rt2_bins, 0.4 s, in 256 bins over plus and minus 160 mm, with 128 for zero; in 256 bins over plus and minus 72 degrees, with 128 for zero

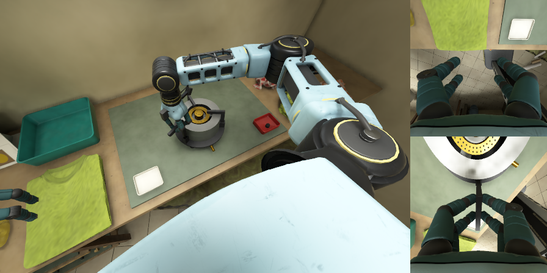R 438 -136 199, 0 1 -100, -93 -37 0, 3, tips 19 -9 130, 19 10 130, -19 8 131, -19 -11 130. L 347 293 314, 0 -3 -100, -11 -99 2, 62, tips 19 39 131, 19 -39 131, -19 -39 131, -19 39 131. Base. Head -34 59. Camera 110 -37 665, 43 -29 -86, -56 -83 0

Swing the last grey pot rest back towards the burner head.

0 138 125 134 131 129 59 255 128 128 128 128 128 128 128 128 128 128 128 128 128 128 128 128 128 128 115 128 128 128 128 128 128 128 128 128 128 128 128 128 128 128 128 128
